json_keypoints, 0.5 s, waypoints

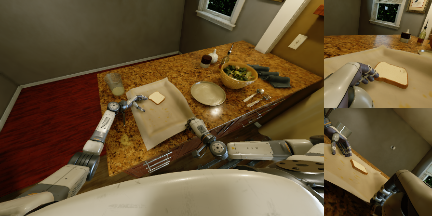R 407 -215 970, 58 16 -80, 77 22 60, 0, tips 15 36 125, 21 48 125, 4 47 125, -13 52 122, -27 53 109. L 636 35 943, -7 -78 -62, -95 25 -20, 86, tips 16 4 125, 21 -97 125, 4 -97 125, -12 -98 122, -28 -98 106. Base. Head -9 53. Camera 120 -12 1561, 59 -9 -80, -16 -99 0
{"right": {"points": [337.4, -234.4, 1066.1, 399.2, -217.1, 964.2, 414.5, -212.7, 976.3], "thumb": [15.1, 35.8, 124.9], "index": [21.0, 48.0, 124.9], "middle": [4.1, 47.4, 125.2], "ring": [-12.6, 52.0, 121.9], "little": [-27.5, 52.8, 109.3]}, "left": {"points": [644.2, 128.5, 1017.3, 585.3, 48.2, 931.9, 685.9, 21.9, 953.2], "thumb": [15.9, 3.8, 124.5], "index": [21.0, -97.3, 125.3], "middle": [4.1, -97.4, 125.3], "ring": [-12.4, -97.9, 121.6], "little": [-28.1, -98.1, 105.5]}, "base": [0.0, 0.0, 0.000], "head": [-0.159, 0.926]}

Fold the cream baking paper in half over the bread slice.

{"right": {"points": [354.2, -228.8, 1127.2, 417.9, -211.0, 1026.5, 433.2, -206.7, 1039.0], "thumb": [15.9, 52.8, 120.5], "index": [20.1, 40.2, 121.9], "middle": [4.0, 43.7, 123.7], "ring": [-12.6, 47.6, 121.8], "little": [-28.0, 49.3, 109.3]}, "left": {"points": [643.0, 129.3, 1010.0, 586.0, 49.6, 923.1, 685.1, 23.1, 945.9], "thumb": [-1.4, 2.7, 122.3], "index": [21.0, -97.5, 125.1], "middle": [4.1, -97.6, 125.2], "ring": [-12.5, -97.8, 121.6]}, "head": [-0.161, 0.926]}
